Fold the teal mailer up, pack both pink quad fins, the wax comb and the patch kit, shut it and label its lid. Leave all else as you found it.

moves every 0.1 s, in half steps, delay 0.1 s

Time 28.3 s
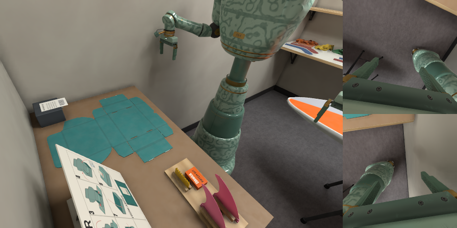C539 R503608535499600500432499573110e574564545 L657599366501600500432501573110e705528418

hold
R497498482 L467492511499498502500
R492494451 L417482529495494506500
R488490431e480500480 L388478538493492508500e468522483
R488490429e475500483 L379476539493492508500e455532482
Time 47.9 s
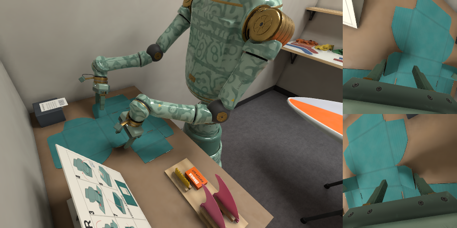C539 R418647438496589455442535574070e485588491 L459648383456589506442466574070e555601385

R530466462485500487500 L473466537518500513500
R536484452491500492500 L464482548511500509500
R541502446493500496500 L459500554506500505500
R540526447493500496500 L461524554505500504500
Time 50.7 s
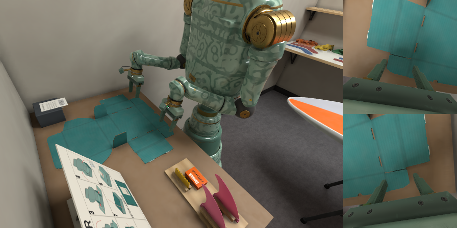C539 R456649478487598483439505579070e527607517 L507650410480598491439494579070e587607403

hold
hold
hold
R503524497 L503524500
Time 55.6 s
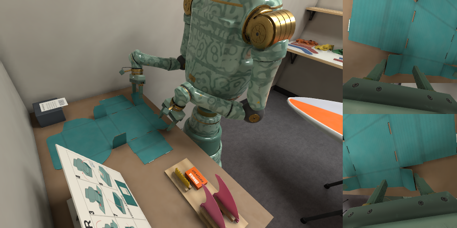C539 R463646469505592460443535574070e528607514 L504648415463592514442465574070e594607395

R528468461482500487500 L472466539518500513500
R535484454491500492500 L464480548509500508500e473506516
R541502446495500496500 L460498553505502504500e463506524
R540524447495500496500 L462520550506502505500e468504522
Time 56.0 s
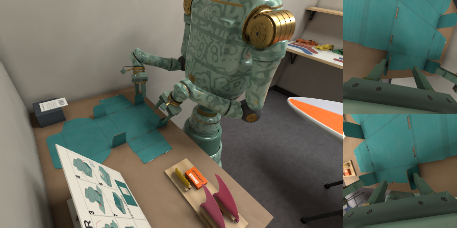C539 R470641460512586451446547570070e529608511 L497643424455586523446453569070e592607396

R535542456492500493500 L469540542508500507500e480502511
R518550479492500493500 L483548522506500505500
R503544497494500498500 L497542503505500504500
R499520504499500502500 L504520498502500501500
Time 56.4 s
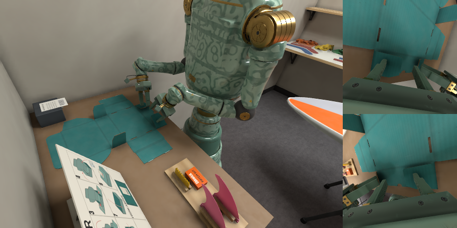C539 R476650452515583447448553567070e535608507 L491651431452584528447448567070e587608399

R500490503505500504500 L505492497495500496500
R493454508516500512500e504500490 L504454493485500487500
R484422515526500519500e493498483 L509424481476500482500
R461418533526500519500e469498489 L523420452474498481500
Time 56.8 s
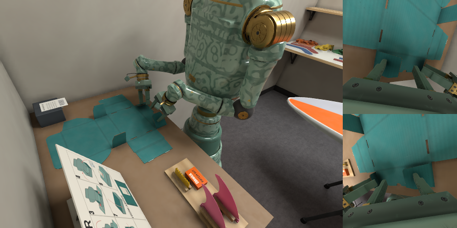C539 R475645454510588453445544571070e535608507 L492646430458588522445456571070e586608401

R436434550522500517500e444498497 L533434422476498482500
R414466550519500514500e429496502 L526466406479500485500
R404492541519500514500 L512494397481500486500
R400506530518500513500 L501510392482500484500
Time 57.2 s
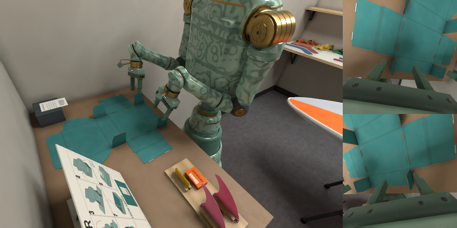C539 R460634463498595468441524577070e525607506 L498635413469595506441475576070e583608406

R402514521516500512500 L493516398483500486500
R406528517518500507500 L492528406489500485500
R416542515517498502500 L489542414493500483500e471496448
R426552510518498497500 L488554426497502482500
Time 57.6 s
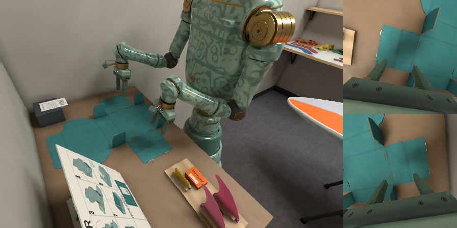C539 R439639467493598481439511579070e508603507 L497640392480598498439489578070e577608398

R438554505517500496500 L489556440500502482500
R461538503513500498500 L493538462500500487500
R483518504 L496516483
R496504502 L501504496
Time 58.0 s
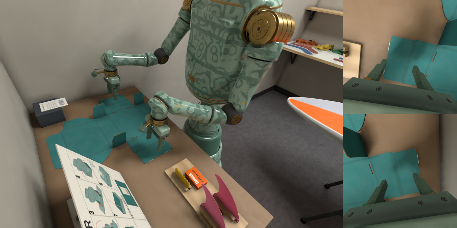C539 R427649468496600492439504579070e494597505 L494650380491600498438496579070e570606389

R500500500
L500500500500500500500
hold
R499504502500500500540 L499502502500500500540
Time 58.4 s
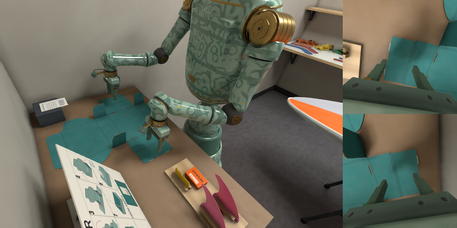C539 R427649468496600492439504579070e493597505 L495651380491600498438496579070e570606389

R493524505 L495522506
R487542509 L488544511
R489542509 L489544509
R496530505 L496530505
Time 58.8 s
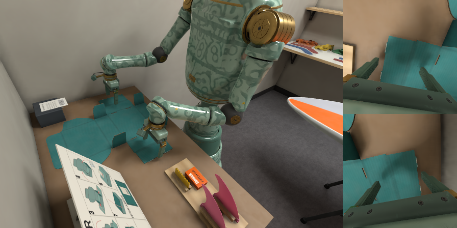C539 R425656469496600492439504579110e492596505 L493657381492600498438497579110e569606388

R500518500 L499518502
R501510498 L499512502
R501506498
hold
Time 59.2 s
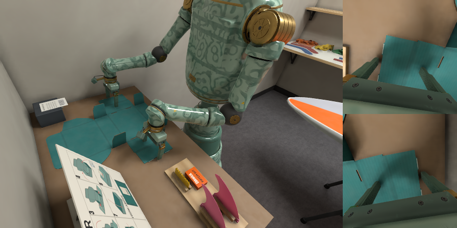C539 R425659469495600492439504579110e491595505 L492660381492600496438498579110e569605388

hold
R505502494 L496504505
R509502492 L493500508
R509502489 L491500511
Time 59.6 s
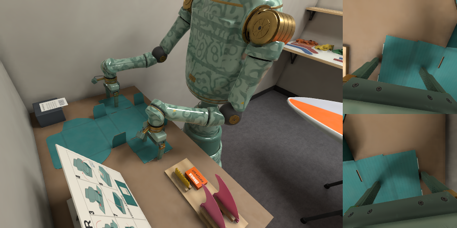C539 R425659469495600492439503579110e491595505 L492660381492600496438498579110e568605388

R509500489 L491498511
R508498491 L492496509
R505492494 L496490505
R505480494 L496478507
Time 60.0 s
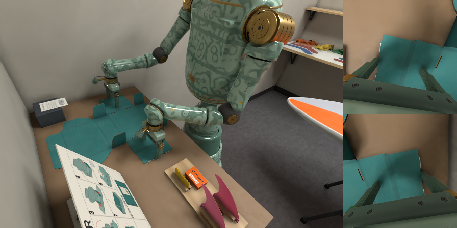C539 R426659468495600493439503579110e492596505 L491660382492600496438498579110e567605389

R505470491 L495468509
R509464487 L491462513
R514462481 L487460518
R519462474 L482460524
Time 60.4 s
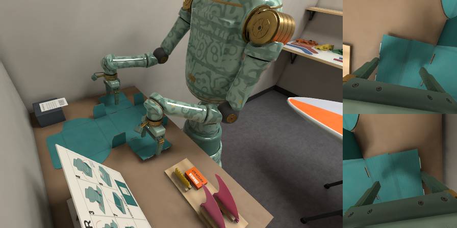C539 R427652467495600493439502579110e493596505 L490653383492600496438498579110e566605390

R518468476 L483466525
R503488497 L500484503e503500497
R485510521 L517508480
R481532526 L519532474
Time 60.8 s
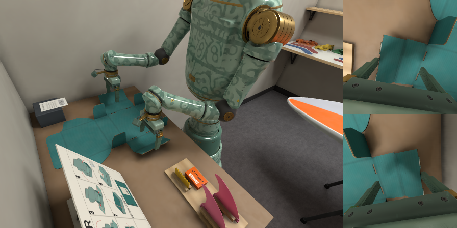C539 R428648466495600493439503579110e495597503 L489648385492600497438497579110e564605393

R486544519 L514546481
R494544510 L508544491
R499532502 L503532500
R500518500 L502518501
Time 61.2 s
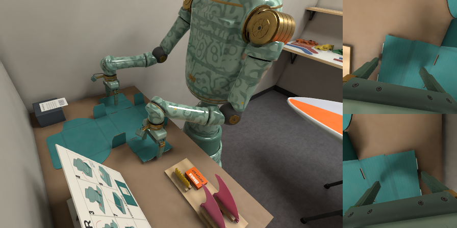C539 R425657469496600492439504579110e492595505 L492657381491600497438497579110e568605388

R502506501 L500508500
hold
R501500498
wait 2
R504500495 L497500503
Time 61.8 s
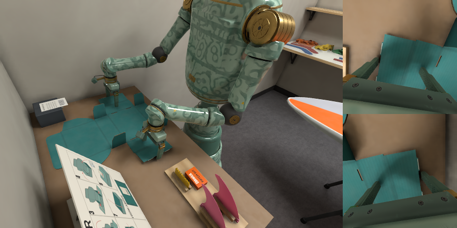C539 R425659469496600492439504579110e492595505 L492659381491600498438496579110e568605388

R508500491 L495500503
R508500491 L493500505
R507498492 L493498508
R508480491497500497500 L492480509503500503500
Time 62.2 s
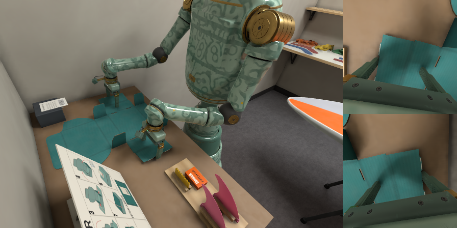C539 R426659468496600492439504579110e492596505 L491659382491600497438497579110e567605388

R512462486494500495500 L491462513508500507500
R514456481487500491500 L489456519513500509500
R515460479482500487500 L487458521518500513500
R517464478481498486500 L483462522519500514500
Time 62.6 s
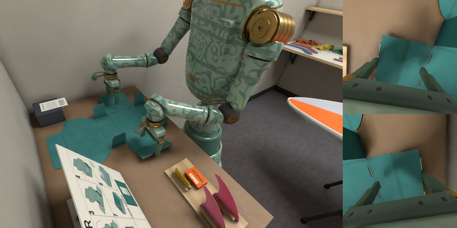C539 R428652466498599488439509579110e493596504 L490653384488599501438492578110e567605390

R519468474485498487500 L482466527516500512500
R521474470491500492500 L479472530
R521482470498500499500 L478480531502500501500
R522490471510500506500 L478488531491500495500
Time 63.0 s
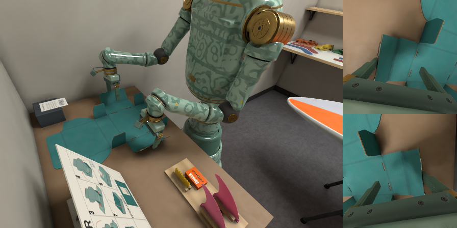C539 R432644460505597478440520578110e495597500 L485645389481598511439480577110e565605393

R522498474516500512500 L481496528484500488500
R517500480512498510500 L486500519488500490500
R508500491506498505500 L494498510494500495500
L496498505
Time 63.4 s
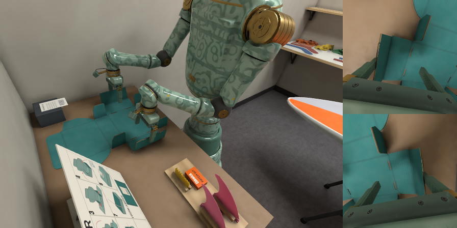C539 R435643456499599487439509579110e498598498 L482644393488599502438491578110e559604396

L499500502
R501500498
hold
R500500500500500500460 L501500498500500500460
R492502509502500501460 L508502491498500499460e508502488
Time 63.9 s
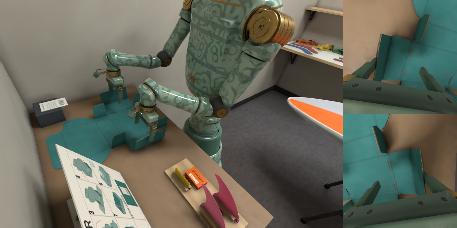C539 R435643456498599488439508579110e498598498 L482644394489599501439492578110e558604397

R485504521502500501460 L514502481498500499460
R481504526503500503460 L518502476498500499460
R478502529503502503460 L521504473496500499460
R481502526503500503477 L519504474496500499484
